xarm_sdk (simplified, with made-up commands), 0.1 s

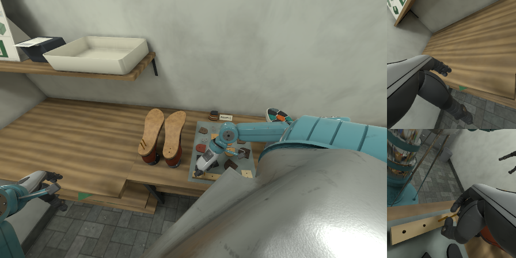R 249 -247 62, 0 0 -100, 17 99 0, 7, tips 17 31 107, 18 63 108, 7 44 74. L 482 184 187, 0 0 -100, -100 0 0, 96, tips 15 12 123, 21 -106 124, 4 -106 125. Base. Head -42 49. Camera 109 -52 628, 48 -44 -76, -67 -74 0
right.set_servo_cartesian([249.0, -246.6, 62.1, 180.0, 0.0, 170.3])
right.set_gripper_position(62)
right.move_thumb(17.3, 31.3, 106.8)
right.move_index(17.7, 62.7, 107.9)
right.move_middle(6.6, 43.8, 73.8)
left.set_servo_cartesian([482.2, 183.6, 186.6, -180.0, 0.0, -90.0])
left.set_gripper_position(850)
left.move_thumb(15.1, 12.0, 123.1)
left.move_index(21.2, -105.7, 124.2)
left.move_middle(4.1, -106.2, 125.3)
base.move(0.0, 0.0, 0.0)
head.move(-42.4, 49.2)

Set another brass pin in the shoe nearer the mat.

right.set_servo_cartesian([249.7, -247.3, 50.1, 180.0, 0.1, 170.3])
right.set_gripper_position(60)
right.move_thumb(17.3, 31.4, 106.7)
right.move_index(17.8, 62.9, 107.6)
right.move_middle(6.6, 43.9, 73.9)
head.move(-42.2, 49.2)
